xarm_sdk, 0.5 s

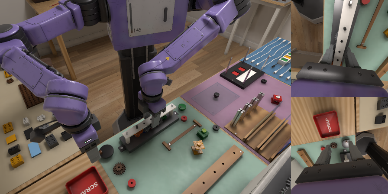R 534 -327 935, 0 0 -100, -94 -33 0, 56. L 442 -106 871, 0 0 -100, 94 33 0, 38. Base. Camera 829 -254 1404, -67 22 -71, 31 95 0
right.set_servo_cartesian([534.3, -327.1, 934.7, -179.8, 0.2, -70.8])
right.set_gripper_position(510)
left.set_servo_cartesian([441.6, -106.0, 870.7, -180.0, 0.0, 109.1])
left.set_gripper_position(346)
base.move(0.0, 0.0, 0.0)

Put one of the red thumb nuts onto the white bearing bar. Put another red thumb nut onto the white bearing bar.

right.set_servo_cartesian([576.3, -280.7, 912.6, -179.8, 0.2, -70.8])
right.set_gripper_position(383)
left.set_servo_cartesian([440.4, -78.7, 918.4, -180.0, 0.0, 98.5])
left.set_gripper_position(348)
base.move(-0.1, 0.0, 0.0)
